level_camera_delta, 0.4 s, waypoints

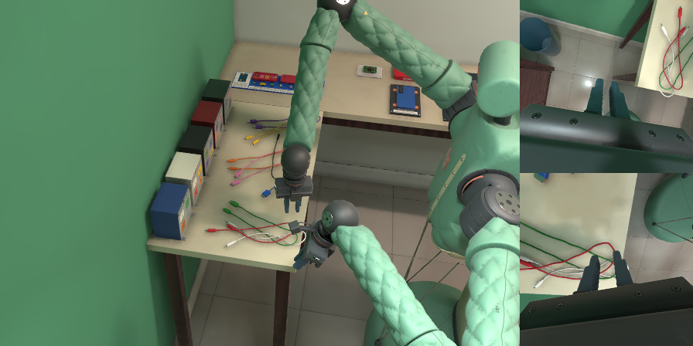R 115 1290 1225, 0 100 1, 99 0 11, 23. L 113 1167 914, -42 90 8, 18 0 98, 12. Base. Camera 1366, 1 68 73, 100 -1 0

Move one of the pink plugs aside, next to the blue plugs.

R457497557505440503500 L499500502 B500500500
